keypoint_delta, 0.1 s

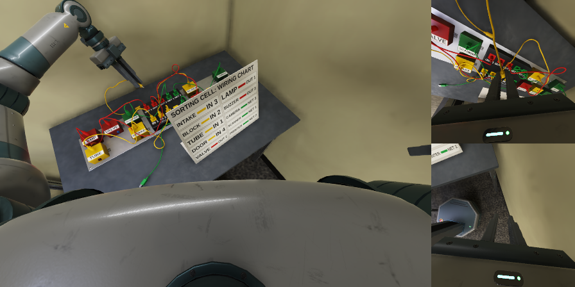R 572 371 145, -3 97 25, 99 0 14, 28. L -362 494 529, 35 93 -11, 31 0 95, 13. Base. Head -3 66. Camera 1469, 0 91 41, 100 0 0

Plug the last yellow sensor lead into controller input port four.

R500500500 L528495499474508482475508509 B500500500
